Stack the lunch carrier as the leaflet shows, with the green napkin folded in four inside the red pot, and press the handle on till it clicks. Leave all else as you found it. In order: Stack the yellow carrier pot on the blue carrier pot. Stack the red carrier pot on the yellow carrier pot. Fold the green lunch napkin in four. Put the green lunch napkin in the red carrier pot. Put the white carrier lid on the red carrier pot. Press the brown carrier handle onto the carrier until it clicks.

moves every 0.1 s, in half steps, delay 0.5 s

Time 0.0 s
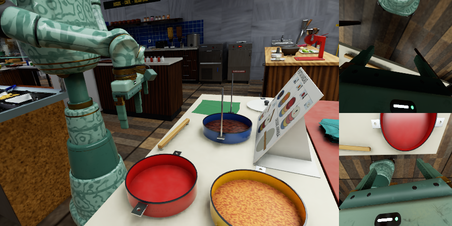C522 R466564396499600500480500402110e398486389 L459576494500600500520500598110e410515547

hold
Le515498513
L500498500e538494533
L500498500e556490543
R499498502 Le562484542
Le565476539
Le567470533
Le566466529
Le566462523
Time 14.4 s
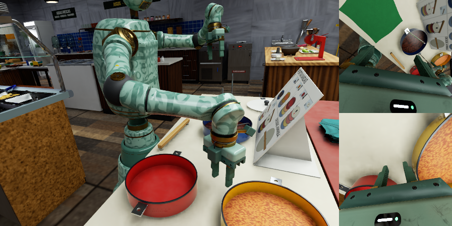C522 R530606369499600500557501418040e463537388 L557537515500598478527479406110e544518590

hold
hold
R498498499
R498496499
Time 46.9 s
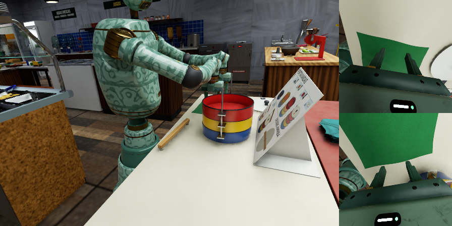C522 R552601512500600500590500456055e518544449 L576601562500600500590500456055e526548613

R498516499 L497516501
hold
hold
R498512499498500499490 L498512499499500502490
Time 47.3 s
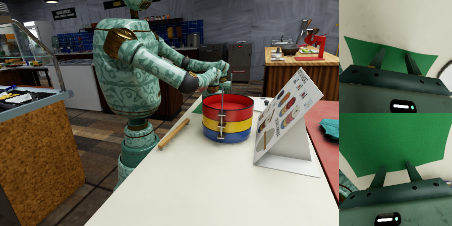C522 R552614512500600500590500456055e515551452 L576614562499600500590501456055e523554611

R498510499498500499490 L498510499499500502490
R501510498498500499490 L497510501500500500490
R501510498500500500490 L497508501500500500490
R501510498501500498490 L499508502499500502490
R499508497499500497490 L499508502499498502490
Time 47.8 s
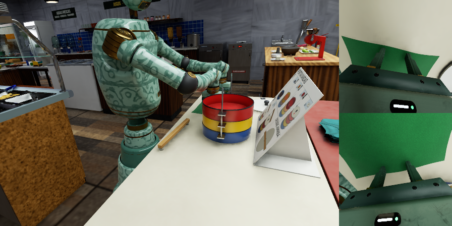C522 R552614513500600500590500457055e514551452 L576614562500600500590500456055e523554610

R499510497498500499490 L499508502500498500490
R501510498500500500490 L499508502500500500490
R501510498500500500491 L499508502500500500492
R501510496498500499492 L499508502499500502492
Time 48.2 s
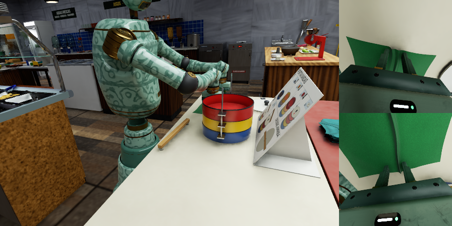C522 R552614513499600500590500457035e514551452 L576614562500600500590500456035e523555610

hold
R501510498500502500495 L500508500500500500495
hold
hold
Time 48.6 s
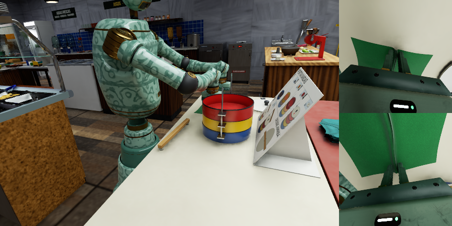C522 R552614513500600500590500457016e514551452 L576614562500600500590500457015e523555610

R501500498 L500498500
R501486498 L499486502
R501460498 L500458500
R498434499 L498434499
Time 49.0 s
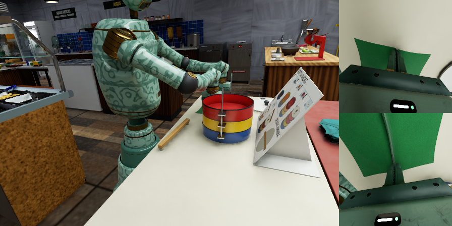C522 R552614513500600500590500457002e514551452 L576614562500600500590500457002e523555610

R498420499 L498420499
R497416501e519460491 L500416500
R498418499 L499418502
R498428499 L497428501
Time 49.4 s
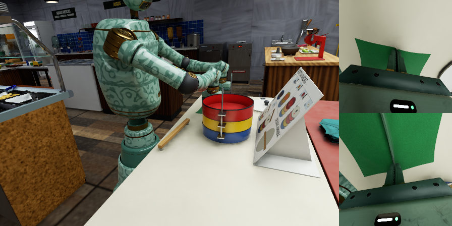C522 R553613513500600500590500456002e514551452 L576613562500600500590500457002e523554611

R498448499 L498446499
R498470499 L497468501
R492492504 L492492504
R485512508 L485512508
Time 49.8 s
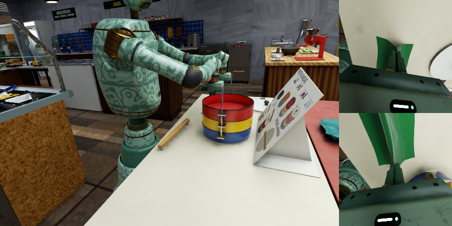C522 R552597512501600500590499456002e518543449 L576597562500600500590500457002e526547614

R472532514 L473532513
R461546519 L461546519e468530523
R454554521 L453554523e460534527
R451558522 L451556524
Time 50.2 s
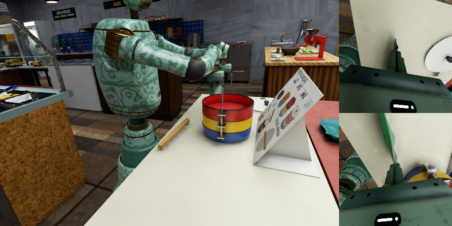C522 R552586512500600500590500456002e521536447 L576586562500600500590500457002e529540616

R451558524 L449558524
R451558524 L451558524
R451554524e476544518 L451554522
R454550521 L454548521
